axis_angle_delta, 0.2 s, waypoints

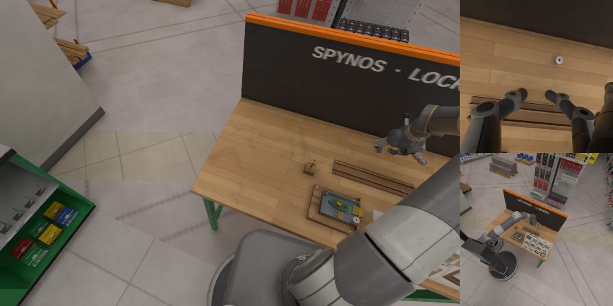R 691 -322 956, 26 -8 -96, 1 -100 8, 33, tips 0 -29 176, 30 124 157, 0 27 178, -30 125 157. Base. Head 17 58. Camera 7 176 1736, 51 16 -84, 29 -96 0

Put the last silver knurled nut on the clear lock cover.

position: 3.7 -3.6 -1.6; rotation: 0.04 -0.77 -0.63 7.0; gripper: 3.3; thumb: 0.0 0.0 0.0; index: 0.0 0.0 0.0; middle: 0.0 -0.1 0.0; ring: 0.0 -0.1 0.0
base: 0.0 0.0 0.0
